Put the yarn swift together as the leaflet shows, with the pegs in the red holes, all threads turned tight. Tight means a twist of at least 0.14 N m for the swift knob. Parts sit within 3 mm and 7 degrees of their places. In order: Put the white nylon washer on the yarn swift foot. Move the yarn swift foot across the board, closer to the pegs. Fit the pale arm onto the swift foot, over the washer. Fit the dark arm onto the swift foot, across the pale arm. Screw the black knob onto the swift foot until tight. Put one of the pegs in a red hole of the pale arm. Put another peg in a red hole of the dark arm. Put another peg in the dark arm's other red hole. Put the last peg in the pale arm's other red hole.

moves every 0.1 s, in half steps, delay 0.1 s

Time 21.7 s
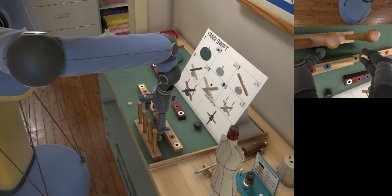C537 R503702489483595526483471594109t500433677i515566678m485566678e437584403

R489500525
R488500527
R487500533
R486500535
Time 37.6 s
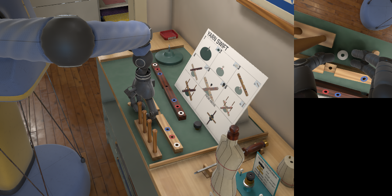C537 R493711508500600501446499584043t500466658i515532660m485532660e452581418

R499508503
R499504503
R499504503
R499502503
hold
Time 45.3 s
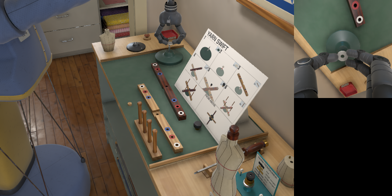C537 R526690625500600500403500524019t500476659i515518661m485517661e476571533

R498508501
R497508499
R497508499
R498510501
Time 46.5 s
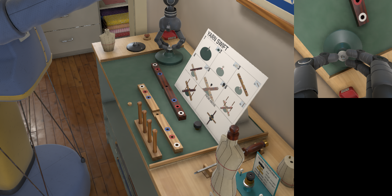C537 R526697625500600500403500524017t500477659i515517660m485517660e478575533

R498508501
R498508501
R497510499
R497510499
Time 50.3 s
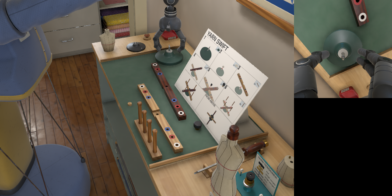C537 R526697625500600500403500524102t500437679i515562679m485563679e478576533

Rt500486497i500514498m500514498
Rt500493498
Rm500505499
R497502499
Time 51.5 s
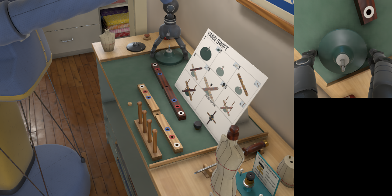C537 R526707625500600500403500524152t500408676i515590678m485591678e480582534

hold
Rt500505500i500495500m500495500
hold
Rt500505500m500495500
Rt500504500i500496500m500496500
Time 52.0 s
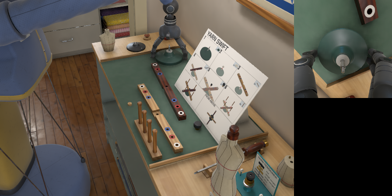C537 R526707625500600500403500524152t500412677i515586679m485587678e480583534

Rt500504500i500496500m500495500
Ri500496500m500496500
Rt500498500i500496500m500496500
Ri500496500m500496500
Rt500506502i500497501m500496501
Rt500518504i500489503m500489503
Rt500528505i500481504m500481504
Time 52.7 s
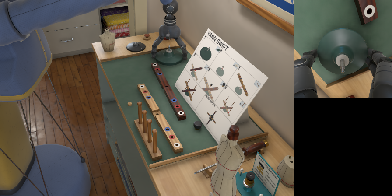C537 R526708625500600500403500524143t500414677i515580678m485580678e480583534

Rt500529505i500478504m500478504
Rt500529503i500477503m500477503
Rm500477503
hold
Rt500529504
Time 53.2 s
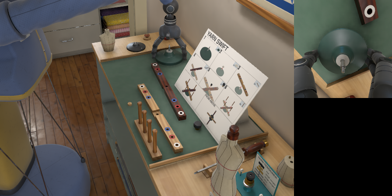C537 R526707625500600500403500524139t500417677i515579679m485579679e480583534

hold
R497494499
R497482499
R500470500
R500454500
R497442499
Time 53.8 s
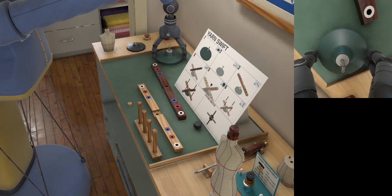C537 R526707625500600500403500524138t500417677i515578679m485578679e480582533

R491432495
R484442490500502500500e495474485
R474462477500506500500e501484469
R461482463500510500500e506492455
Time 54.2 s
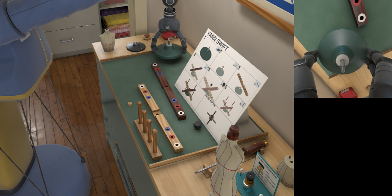C537 R525698625500600500403500524138t500417677i515578679m485578679e479576531

R448486456500512500500e506492446
R441484448501514502500e505490436
R438486447501514502500e505494434
R438486447500514500500e502494437
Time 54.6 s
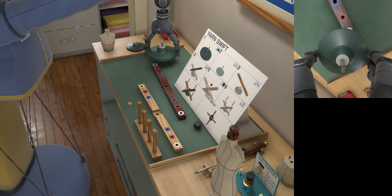C537 R514696615500600500406500533138t500417677i515578679m485578679e480574518

R439488449500514500500e501496440
R441486448501512502500e500496443
R439486449499512503500e498496444
R439486449498514501500e497498446
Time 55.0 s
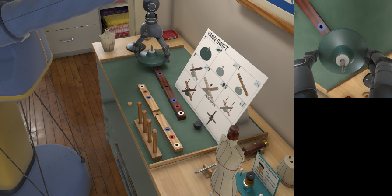C537 R501696603501600500410500543138t500417677i515578679m485578679e480573503

R440486451499514503500e495498447
R445486453501512502500e494498450
R454488462500510500500e495498460
R465492472498508501500e497500475
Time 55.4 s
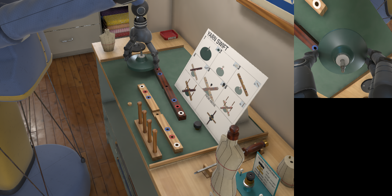C537 R488696592501600501414500552138t500417677i515578679m485578679e479572491

R477502484e501510488
R488514492499502503500e505518496
R495522498e506520499
R498520501e506520504
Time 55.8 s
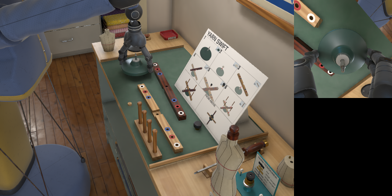C537 R483699588500600500417500555138t500417677i515578679m485578679e480575487

R498512501e504516505
R496506502e503510505
R496502502e503510501
R499498503e502508499
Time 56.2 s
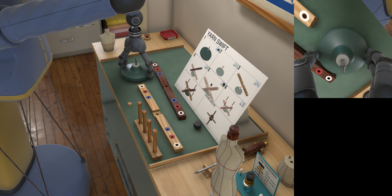C537 R483705587500600500417500555138t500417677i515578679m485578679e481579488

R499492503e500500500
R499500503t500521504i500485503m500485503e499496503
Rt500506502i500496501m500496501
R498496501t500499500i500501500m500501500
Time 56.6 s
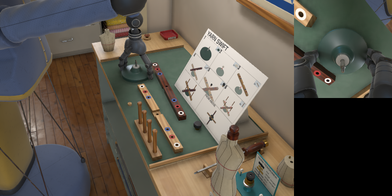C537 R483708588500600500417500555139t500417677i515578679m485578679e481579488

Rt500498500i500502500m500502500
Rt500497500i500503500m500503500
Rt500496500i500504500m500504500
Rt500494500i500508500m500508500
Rt500495500m500508500
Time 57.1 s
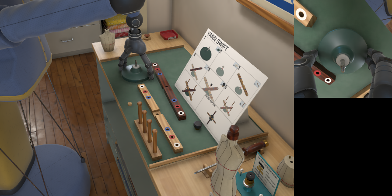C537 R483707587500600500417500555147t500413677i515583679m485582679e481579488

Ri500505500
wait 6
R499498503
hold
hold
R497494504
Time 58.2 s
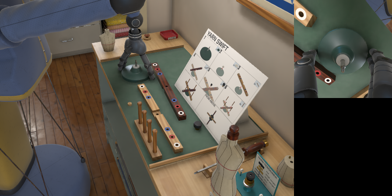C537 R483708588500600500417500555152t500407677i515590679m485591679e481579489

R497478504
R498460501t500505500i500496500m500496500
R498444496500498500500t500512500i500488500m500488500
R499440489500494500500i500489499m500489499
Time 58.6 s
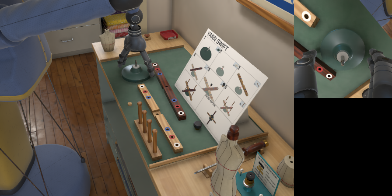C537 R483702587500600500417500555152t500411677i515587679m485588679e480576488

R504454476500486500500t500510499i500491499m500491499
R505476463500476500500t500508499i500491499m500491499
R507490453500472500500t500507500i500489500m500489500e485482458
R507496453500472500500t500506500i500489500m500489500
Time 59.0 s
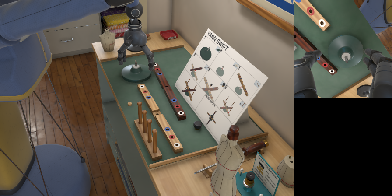C537 R484694581500600501410500543127t500424677i515573678m485574678e477570481

R505496454500472500500t500506500i500489500m500488500
R506498451498474501500t500507500i500489500m500488500
R509496452498476501500t500507500i500489500m500488500
R510498451500478500500t500508500i500489500m500488500
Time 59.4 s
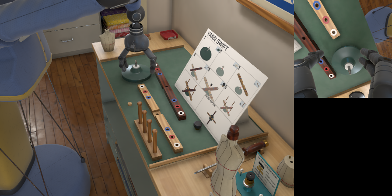C537 R486694570500600500403500524105t500432677i515560678m485559678e474567471

R511498453499480498500t500509500i500489500m500488500
R511498453499482498500t500509500i500488500m500488500e484494461
R514496454500484500500t500509500i500488500m500488500e483496459
R516498453498486501500t500509500i500488500m500488500e484498457
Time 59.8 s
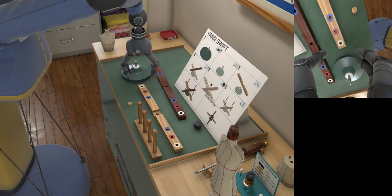C537 R489693559500600501400500509081t500442677i515547678m485545678e470566462

R516498453498488501500t500509500i500488500m500489500e484498461
R516496455500488500500t500511500i500495500m500495500
R516496455500486500500t500512500i500494500m500496500
R514498454500486500500t500512500
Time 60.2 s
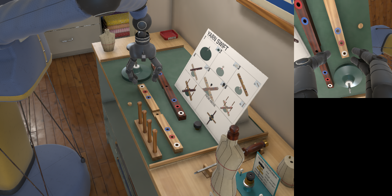C537 R492693549500600501400500500061t500452677i515536678m485535678e466565453

R515498456499486498500t500501500i500498500
R516498455497488499500t500506499i500494499m500493499
R514498454498486501500t500504500i500499500m500499500e483496468
R514498454500486500500t500506499i500496499m500497499
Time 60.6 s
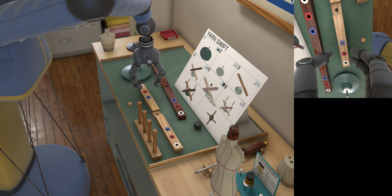C537 R496693538500600500401500489047t500461677i515531678m485531678e463565445

R516496453499486498500t500512497i500493498m500493498
R516496453499486498500t500502500i500502500m500502500
R514496454500484500500t500499501
R515498456500484500500
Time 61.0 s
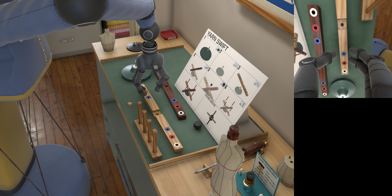C537 R500693527500600501403500477036t500469675i515528677m485528677e458565437

R514504458498486501500e485502478
R512512464498488501500e490504483
R507522477
R502528490499498498500
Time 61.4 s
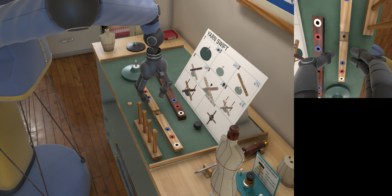C537 R503695518499600501405499467043t500466677i515532678m485532678e455565432

R498520501
R497506503
hold
hold
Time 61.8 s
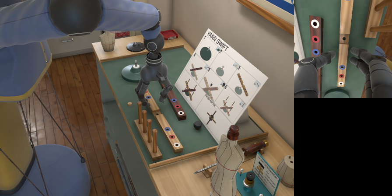C537 R503699517500600500406500467043t500466677i515532678m485532678e456568431

R496516502
R495536503t500501500
R495538504t500504499i500498500m500498500
R497526504t500502500
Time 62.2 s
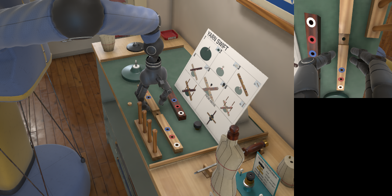C537 R503705517500600500406500467043t500466677i515532678m485532678e457571431

R498510501t500504499i500497500m500497500
Rt500499500i500499500m500499500
R498498501t500499500
Ri500501500m500501500
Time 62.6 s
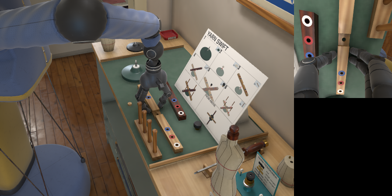C537 R503707517500600500406500467038t500469676i515530678m485530678e458573431

Rt500503500i500496500m500497500
Rt500504500m500496500
hold
Rt500504500i500496500m500496500
Rt500504500i500496500m500496500
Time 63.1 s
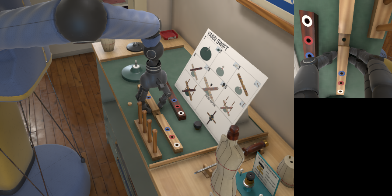C537 R503707517500600500406500467032t500472676i515526678m485527678e458573431

Ri500495500m500496500
Rt500503499i500497499m500498499
Rt500512496i500491497m500491497
Rt500522491i500484494m500485494
Rt500524490i500482493m500482494
Rt500524490i500481493m500482494
hold
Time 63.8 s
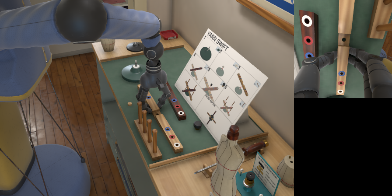C537 R503708517500600500406500467026t500475676i515524678m485524677e458573431

Rm500482494
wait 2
R499476503
R497454504e488474499
R497438512500504500500e487464506
R497434528500508500500
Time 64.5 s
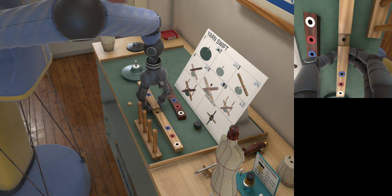C537 R503705517500600500406500467026t500475676i515524678m485524677e457570431

R495448555498514501500
R492466583498522501500
R488478607498526501500e543494577
R487480619499524498500e542492586
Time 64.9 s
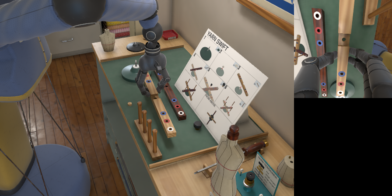C537 R502693528500600500402500478026t500475676i515524678m485524677e459565439

R480474624499518498500e540490592
R473468623500512500500e534490592
R471466622500508500500e529486595
R469468618500506500500e525488596
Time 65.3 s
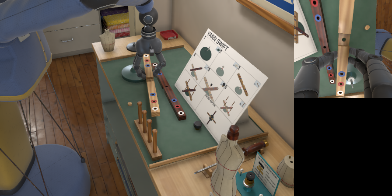C537 R499689551500600500400500491026t500475676i515524678m485524677e467562459

R463468619498506501500e521486598
R459472616497506499500e518490600
R459474605497506499500e513492595
R460478594498506501500e509492586
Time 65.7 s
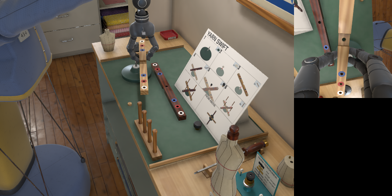C537 R492682577500600499400500497026t500475676i515524678m485524677e472558481

R467488575498504501500
R476500553
R485516529500502500500
R492526512
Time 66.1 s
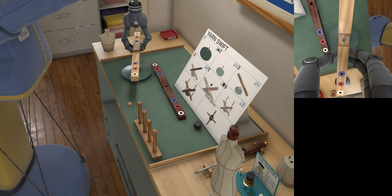C537 R483680597500600497400500500026t500475676i515524678m485524677e473557497

R497520504
R499506503
hold
hold
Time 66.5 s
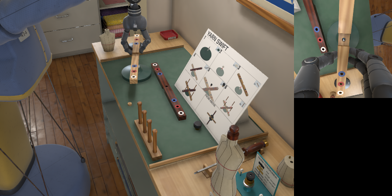C537 R483684598500600497400500501026t500475676i515524678m485524677e475560499

hold
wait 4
R499500503
R500502504
R498504505
